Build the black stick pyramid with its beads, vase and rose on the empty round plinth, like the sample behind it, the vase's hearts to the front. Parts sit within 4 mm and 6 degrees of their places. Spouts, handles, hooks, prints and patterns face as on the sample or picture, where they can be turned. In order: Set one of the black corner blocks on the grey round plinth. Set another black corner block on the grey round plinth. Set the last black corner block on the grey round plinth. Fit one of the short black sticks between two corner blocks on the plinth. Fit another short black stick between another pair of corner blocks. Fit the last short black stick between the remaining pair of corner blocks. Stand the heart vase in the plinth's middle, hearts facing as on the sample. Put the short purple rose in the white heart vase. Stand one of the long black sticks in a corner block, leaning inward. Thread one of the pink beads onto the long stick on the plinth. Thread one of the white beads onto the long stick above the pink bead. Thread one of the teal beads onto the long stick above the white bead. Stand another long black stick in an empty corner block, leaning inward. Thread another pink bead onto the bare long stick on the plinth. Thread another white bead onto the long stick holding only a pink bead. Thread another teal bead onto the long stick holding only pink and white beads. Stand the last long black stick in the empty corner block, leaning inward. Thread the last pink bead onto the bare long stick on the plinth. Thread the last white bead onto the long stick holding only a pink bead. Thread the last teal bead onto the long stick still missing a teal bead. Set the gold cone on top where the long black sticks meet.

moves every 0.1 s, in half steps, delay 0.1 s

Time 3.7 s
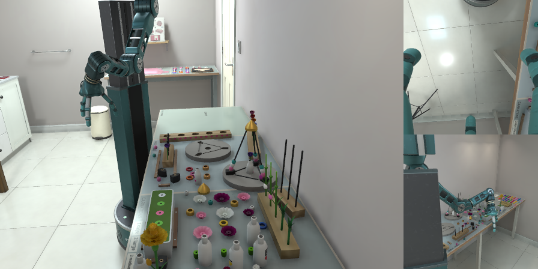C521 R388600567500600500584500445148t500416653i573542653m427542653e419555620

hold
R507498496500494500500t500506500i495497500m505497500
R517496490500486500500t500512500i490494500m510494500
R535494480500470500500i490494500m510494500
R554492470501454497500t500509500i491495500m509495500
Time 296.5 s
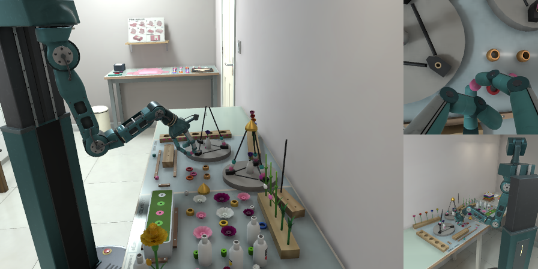C521 R487642563546587485456508410022t500529604i514508649m488507654e396616530

R487502501525522509500
R488504502524520510500
R488504502523520508500
R489506501525522507500
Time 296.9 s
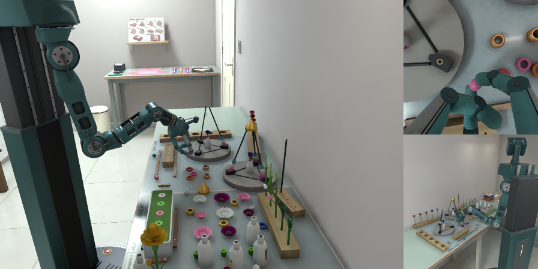C521 R484643564539592495442520421022t500528604i514508649m488507654e394616529

R492506502525522509500
R494506501524520510500
R493508499524520510500
R495510498523520508500
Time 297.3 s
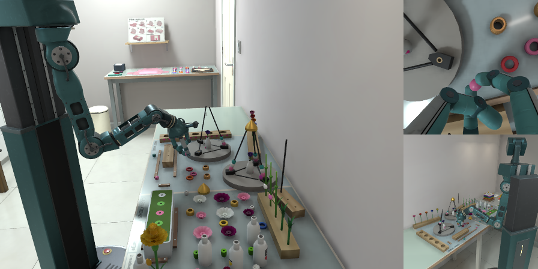C521 R482644564533594507429530436022t500529604i514508649m488507654e392616527

R497510499523520508500
R497520499517516506500
R497534499509510504500
R498534501
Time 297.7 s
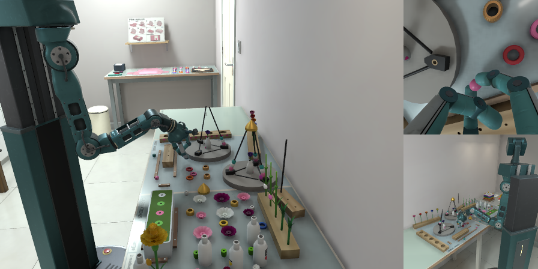C521 R481648565529594517420534451022t500529604i514508649m488507654e390617526

R500524500
R500512500
hold
hold
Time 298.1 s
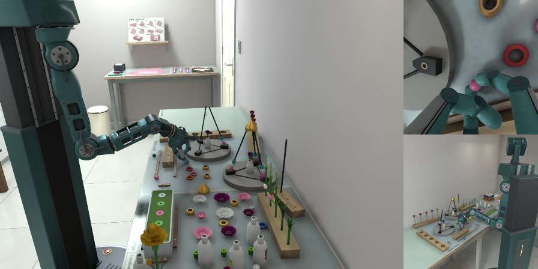C521 R481653565529594517419534452022t500529604i514508649m488507654e389617526

Rt500500499i506503499m494504500
hold
Rt500500501
Ri506503501m494504500
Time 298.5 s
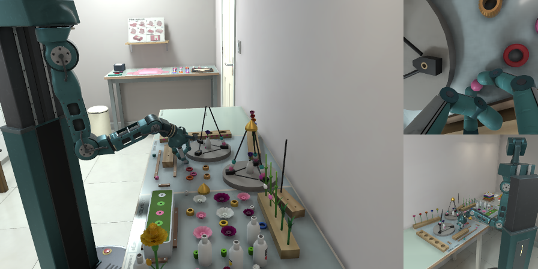C521 R481652565529594517419534452028t500529603i518511648m485509654e388617526

Rt500501502i502501501m494504499
Rt500501502m493504499
Ri499500501m494504501
Rm500500501
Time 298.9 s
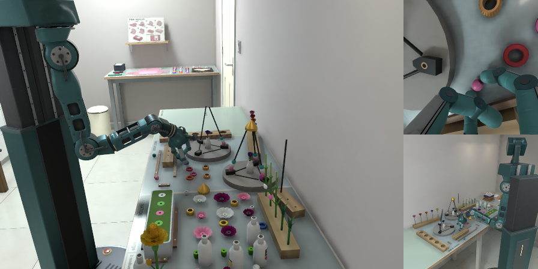C521 R481652565529594517419534452036t500529606i521512649m479512653e388617526

Rm505497501
R500502500m506497501
Rm506497501
Rm505497501
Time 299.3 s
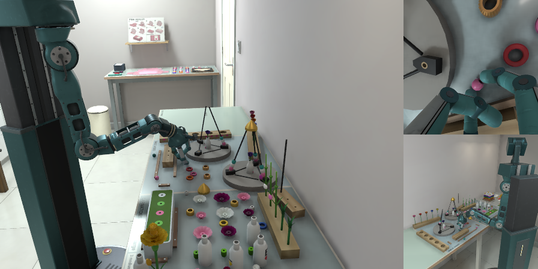C521 R481652565529594517419534452033t500530606i521512650m482510654e388617526

R500500500m502499501
R500490500m498501500
R502478499499498498500m495503499
R505474502494492494500i500500501
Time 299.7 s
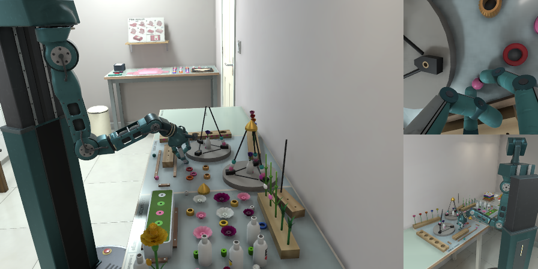C521 R481651565529594517419534452031t500530606i521512650m484509654e389617526

R508480502489484488500m496502499
R510484501483478482500i500500502
R511484503480476481500
R511486503479476480500
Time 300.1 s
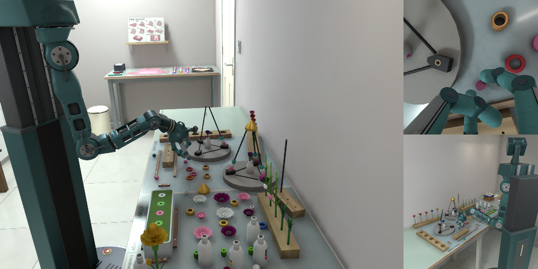C521 R483647565537592512430536439034t500530606i521512652m480511653e389617526

R512486505479474480500
R509486504479474480500
R509486504479476480500
R509488504479476480500
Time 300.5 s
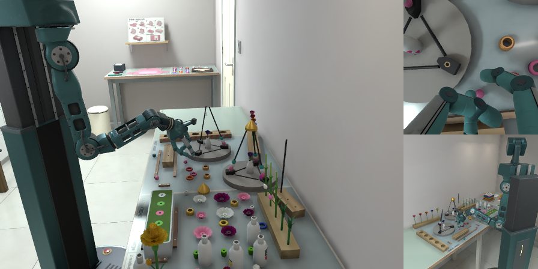C521 R486643565549587506449534421035t500530606i521512652m480512653e389617526

R510488506479474480500
R510488506477474479500
R509488504477476479500
R507488505479476480500
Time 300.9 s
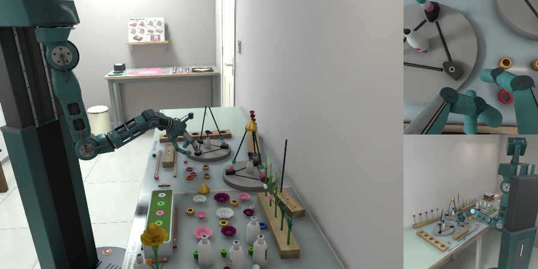C521 R488640567562579502470526408035t500530606i521512652m480512653e388617526

R508488507479476480500
R508488507478476478500
R507488508478476478500
R507488508479476480500
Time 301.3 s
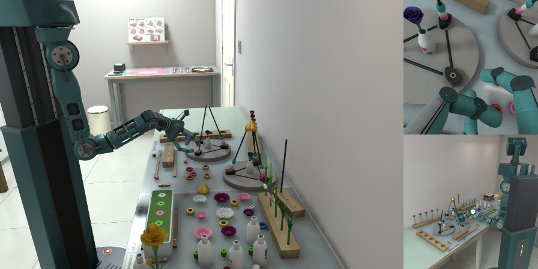C521 R490637568573568502490514401035t500530606i521512652m480512653e387617525

R507490508479476480500
R505492509478476478500
R505490509478476478500
R503490510478476478500
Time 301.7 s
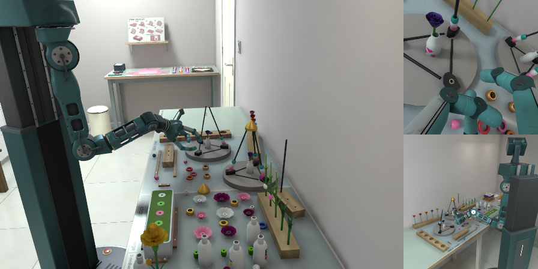C521 R492635570583556506509497400035t500530606i521512652m480512653e386617525

R503492510478476478500
R503492510478476478500
R502492508480476477500
R502492508480476477500
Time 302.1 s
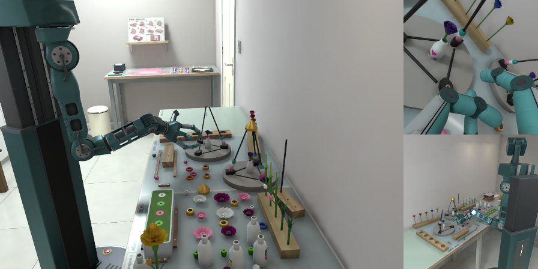C521 R493632572589542514525478406035t500530606i521512652m480512653e385617525

R501492511478476478500
R501492511478476478500
R501494511480476477500
R500494509480476477500
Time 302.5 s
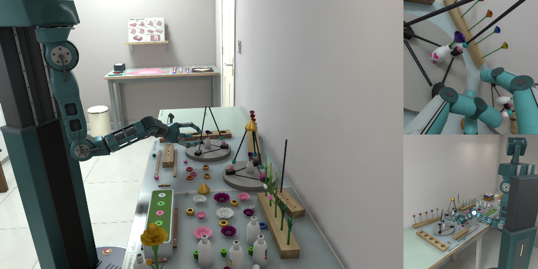C521 R493631575592530525536459416035t500530606i521512652m480512653e385617524

R499494507480476477500
R498494508480476477500
R498496508480476477500
R499496507480478477500
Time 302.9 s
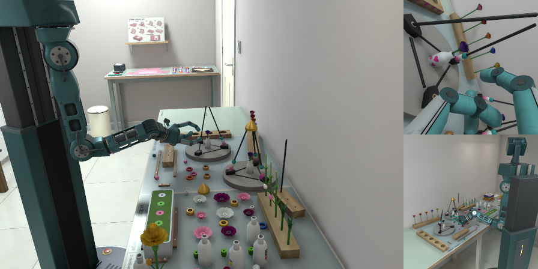C521 R493629577591518538541440431035t500530606i521512652m480512653e385617524

R498496508480478477500
R497498506480476477500
R496498505481478479500
R497498504489486485500
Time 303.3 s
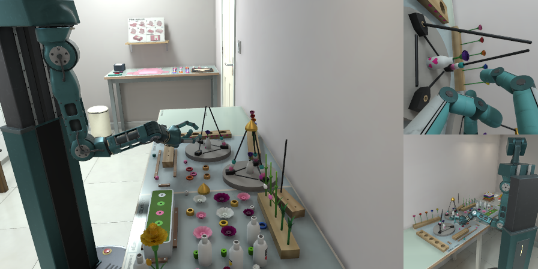C521 R492628579585509552539424448035t500530606i521512652m480512653e386617524

hold
hold
hold
R497500502491490491500
R496500505483480482500
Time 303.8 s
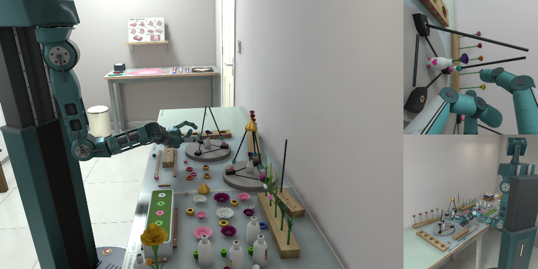C521 R492628579583507555538421452035t500530606i521512652m480512653e386617525

R495498503482476476500
R495498503482476476500
R495500503482476476500
R495500503482474476500
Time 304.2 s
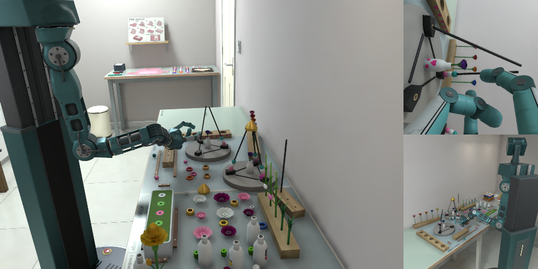C521 R490628580574502567531410469035t500530606i521512652m480512653e388617525

R494500501482476476500
R493502499482476476500
R493502499482476476500
R493502499482474476500
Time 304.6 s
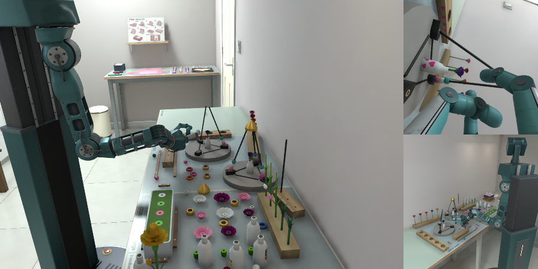C521 R489628581560500580517402487035t500530606i521512652m480512653e391616525

R494502497482474476500
R494502497483476478500
R493504495483476478500
R494504494482474476500
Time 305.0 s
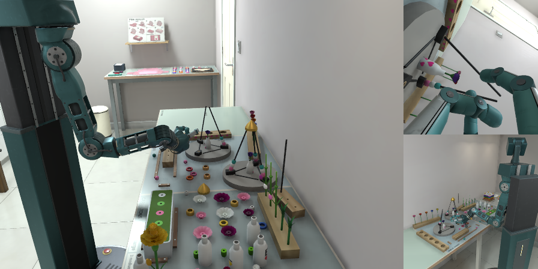C521 R486628581544502590500400502035t500530606i521512652m480512653e395616525

R493504492482474476500
R493504492482476476500
R495506491483476478500
R494508490485474477500
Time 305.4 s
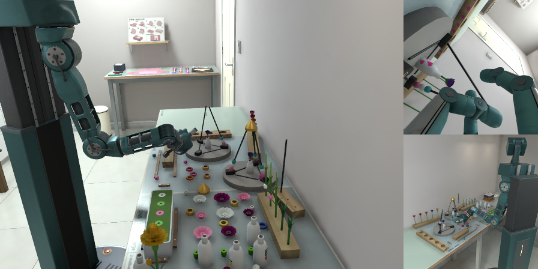C521 R485629580527508596480403514035t500530606i521512652m480512653e400615524

R494508490485474477500
R494508490483474478500
R495510487482474476500
R495510487484474475500
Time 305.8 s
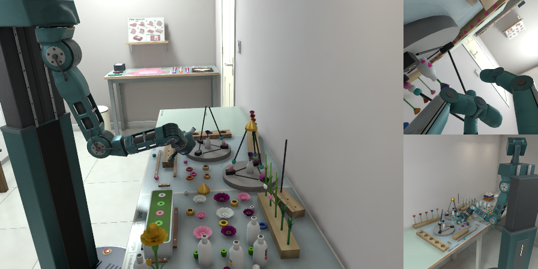C521 R483632577510517598461410520035t500530606i521512652m480512653e404614524

R495512487485474477500
R497512486483474478500
R497512486483474478500
R497512486485474477500
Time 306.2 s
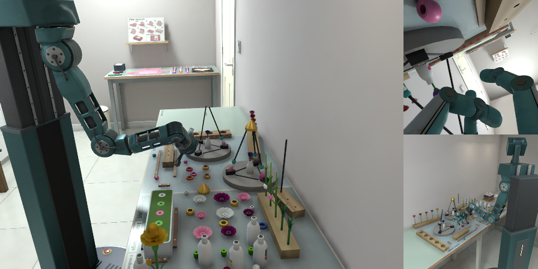C521 R481635574495529596441422521035t500530606i521512652m480512653e408613523

R496516484485474477500
R497516483483472478500
R500514484483472478500
R498516485485474477500
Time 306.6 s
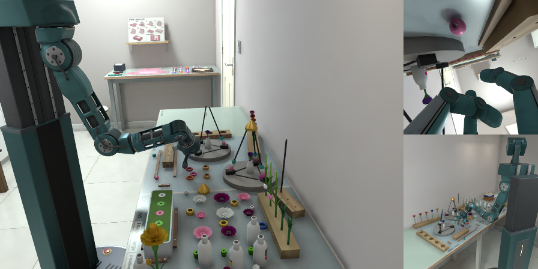C521 R480638571482542589425436516035t500530606i521512652m480512653e412612523

R497518483485474477500
R497516483483472478500
R498516485484474479500
R498516485487476480500
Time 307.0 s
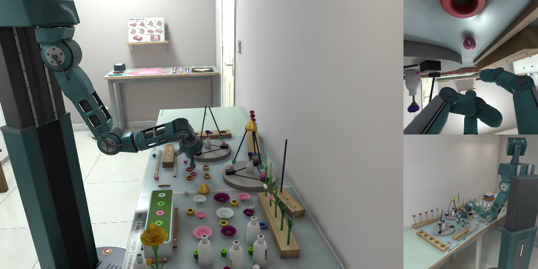C521 R480642567473557578413451506035t500530606i521512652m480512653e414611523

R500514488488480484500
R501508493491486489500
hold
hold
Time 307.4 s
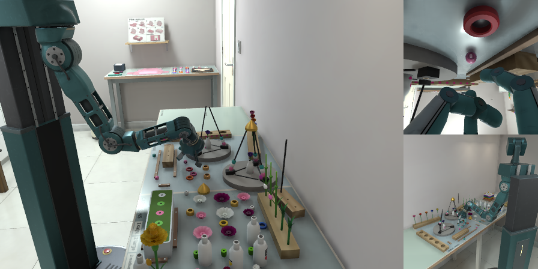C521 R479645564470567568407463496035t500530606i521512652m480512653e415610524

hold
Rt500496511i498499500m498501499
Rt500492517
Rt500491517
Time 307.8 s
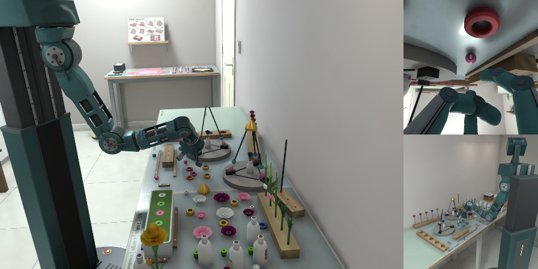C521 R479645564470567568407463496033t500528612i520512652m479512653e415610524

Rt500489516
Rt500489514
Rt500488513
Rt500487511
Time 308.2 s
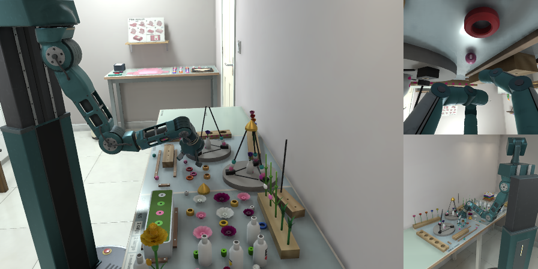C521 R479645564470567568407463496025t500515632i519511652m478513652e415610524

Rt500488508
Rt500492503
Rt500493502
Rt500493502
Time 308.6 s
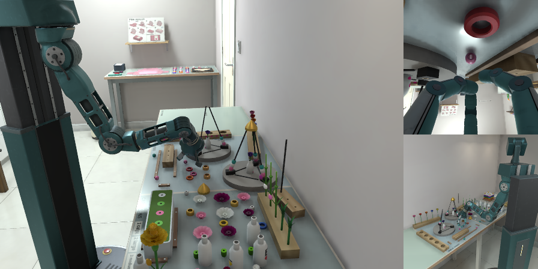C521 R479645564470567568407463496016t500502641i519511652m478513652e415610524

Rt500493501
Rt500493501
Rt500493501
Rt500488506
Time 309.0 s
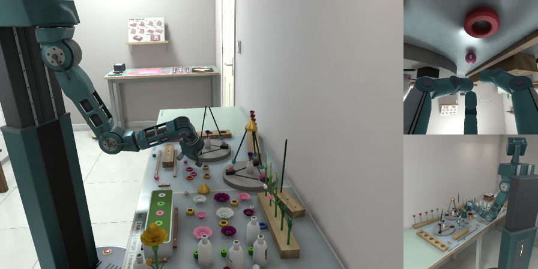C521 R479645564470567568407463496019t500494643i519511652m478513652e415610524

Rt500488508
Rt500490507
Rt500494504
Rt500497502
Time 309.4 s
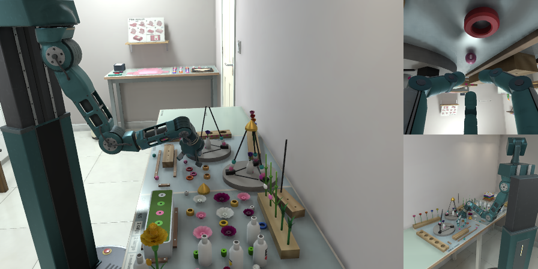C521 R479645564470567568407463496028t500481651i519511652m478513652e415610524

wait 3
R499510498
R499518498
R498524501
R498524501
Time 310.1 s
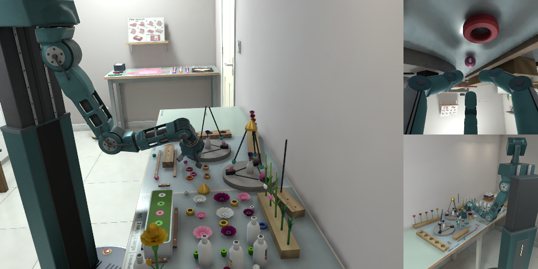C521 R479647564470567568407463496029t500479652i519511652m478513652e415611524

R498520501
R500514500
R500508500
hold
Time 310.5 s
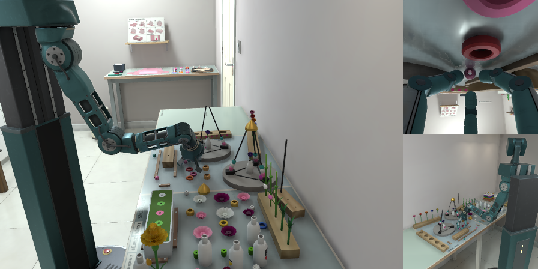C521 R479652564470567568407463496029t500479652i519511652m478513652e414611524

hold
Ri495497500m505497501
Rt500508500
Rt500506501
Rt500507500m505497501
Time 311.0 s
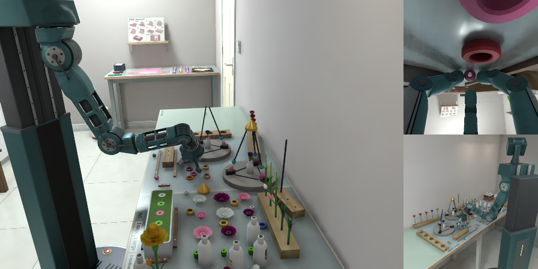C521 R479652564470567568407463496021t500482653i516509652m482511653e414611524

Ri497498500m505497501
Ri496497499
Rt500502498i494496499m506497500
Rt500501497i493496498m507496498
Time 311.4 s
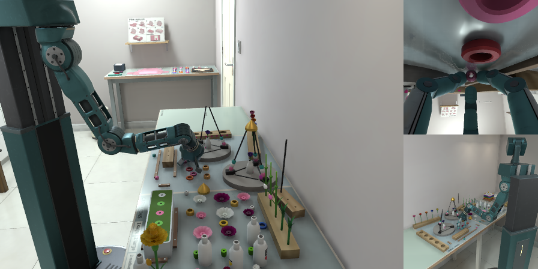C521 R479652564470567568407463496016t500485653i515509653m486508654e414611524

Ri492495497
Rt500501497i492495496
hold
hold
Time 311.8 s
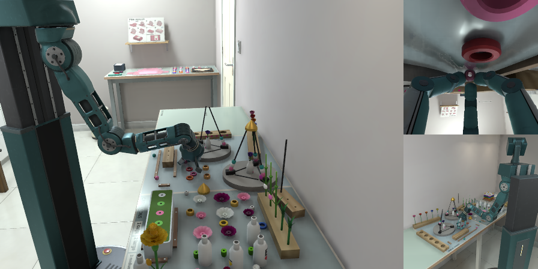C521 R479652564470567568407463496009t500483651i511506652m492504652e414611524

R502504499
hold
R500504500494500497500
R498502501487500493500t500505502i507504502
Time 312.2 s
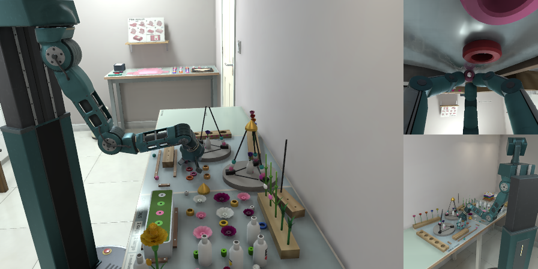C521 R479652564470567568407463496009t500482651i510506651m493504652e414611524

R497500504479500491500
R498498505471500489500i507504502
R497498506467500486500t500505501i505503501
R497498506467500486500t500503500i501501500
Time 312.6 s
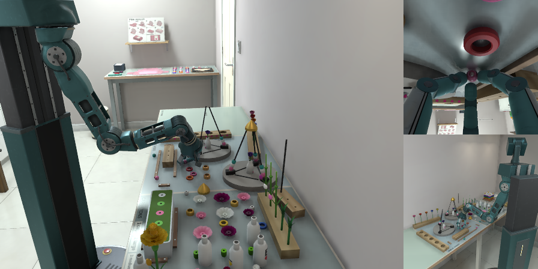C521 R479652564476580555405470502012t500486653i518510654m493504652e412612526

R496498505467500486500t500500499i496498498
R496500505466500485500
R498500505466500485500t500495498i493496498
R498500505469498485500t500495498i494496499
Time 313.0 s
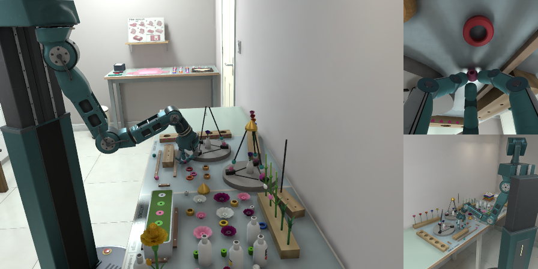C521 R479652564486594532402482508011t500486653i516510653m493504652e408613530

R498502505469498485500t500495498
R498502505466500485500t500496500i495497500
R498502505466500485500t500499501i497498500
R497502506467500486500t500504502i500500501
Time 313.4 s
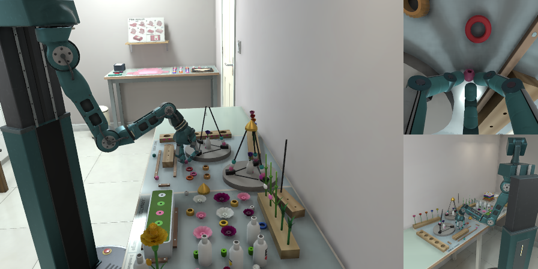C521 R479652565497600508401496510011t500480651i511506652m493504652e406613534

R498502505467500486500t500505502i503502500
R498502505467500486500t500505502i505503500
R498502505469500485500t500507500i505503499
R497502504472500486500t500507499i505503499
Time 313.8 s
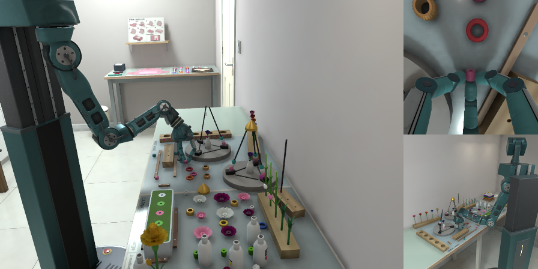C521 R479653565507598483401509510011t500484654i514508653m493504652e405613539

R499500503478500489500t500506497i502501499
R498500501485500494500t500500497i499499499
R500500500494500497500t500494499i496498500
Rt500493500
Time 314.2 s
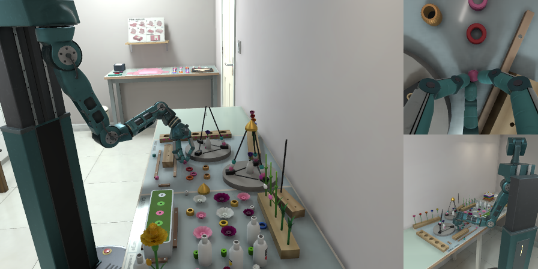C521 R478653565514594469402517508010t500489651i517510652m493504652e404612542

R500500500t500496501
hold
hold
hold
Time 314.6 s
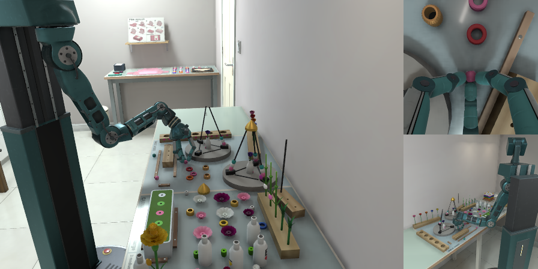C521 R479653565514594469402518508011t500483652i514508652m493504652e404612542

Rt500501500
hold
R502498495
R502494492
R502492492
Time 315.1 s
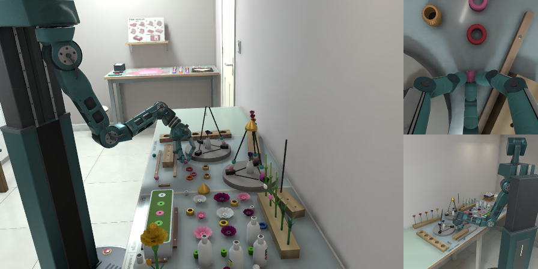C521 R479653565514594469402517508010t500484652i514508652m493504652e404612542

R504492491
R504494491
R505494493
R505492493
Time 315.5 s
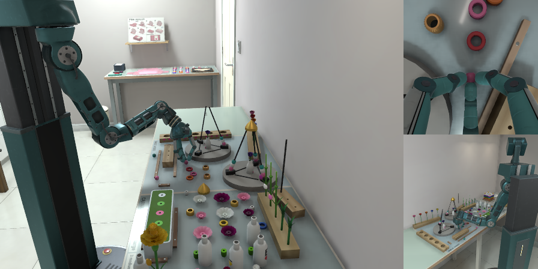C521 R479651563514594469402517508010t500484652i514508652m493504652e404612541

R504492491
R504494491
R506496490
R506494490
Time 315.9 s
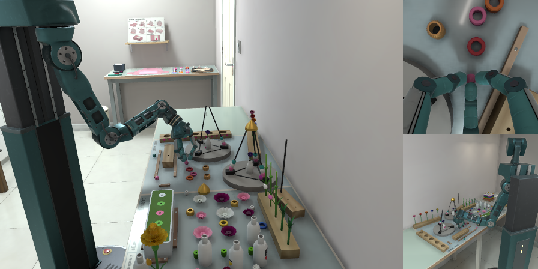C521 R480650561514594469402517508010t500484652i514508652m493504652e404612541

R505494493
R502492495
R501492497
hold
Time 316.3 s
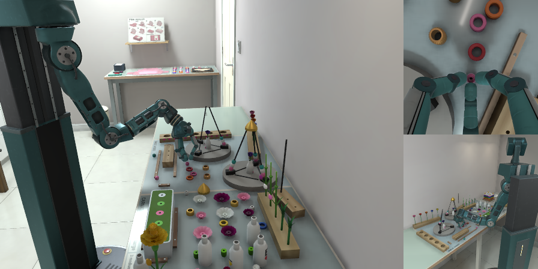C521 R481648560514594469402518508010t500484652i514508652m493504652e404612540

hold
hold
R500494500
R500482500e500482500
R500466500e500464500
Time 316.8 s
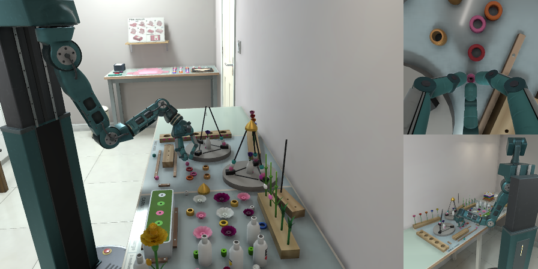C521 R481647559514594469402517508010t500484652i514508652m493504652e405612540

R500454500e500456500
R500450500e501458502
R500450500e501458502
R500458500e500458500
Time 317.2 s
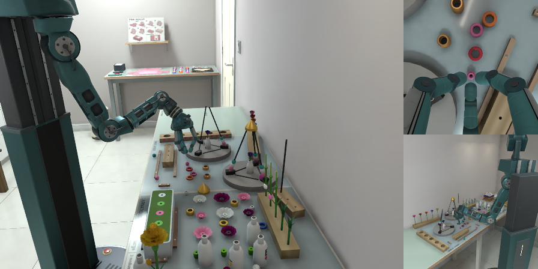C521 R481638559514594469402518508010t500484652i514508652m493504652e405604540

R500460500e500458500
R500458500e500458500
R500458500e500458500
R500460500e500458500
